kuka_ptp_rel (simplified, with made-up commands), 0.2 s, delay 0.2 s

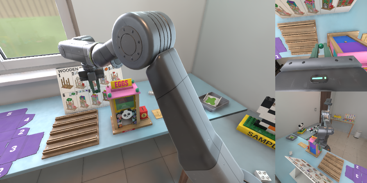R joints -34 44 48 0 88 35, 612 300 965, 0 0 -100, -1 -100 0, 17. Torso joints 330. Base. Camera 21 242 1303, 81 -22 -54, -29 -96 -3

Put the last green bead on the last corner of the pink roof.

PTP_REL {A1 1.25, A2 -3.59, A3 3.17, A4 0.00, A5 0.43, A6 -1.25}
GRIP(0.0)
